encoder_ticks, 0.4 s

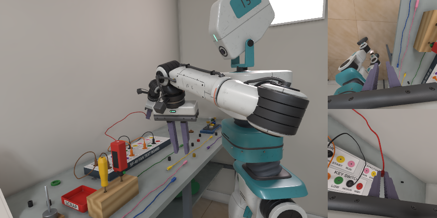R joints 97 64 -93 109 55 -107 51, 490 -470 1050, 24 -62 -75, -29 -78 55, 11. L joints 100 65 -81 119 117 -93 127, 347 214 1069, -11 -27 -96, 93 -37 0, 24. Torso joints 390. Base. Camera 403 911 1324, -1 -99 -17, -100 2 -6
3151,2774,991,3291,2673,826,2629,11,3185,2789,1124,3405,3376,984,3489,24,390,0,0,2048

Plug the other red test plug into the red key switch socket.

3056,2892,1029,3528,2585,879,3077,0,3185,2788,1124,3405,3375,984,3489,24,390,0,0,2048
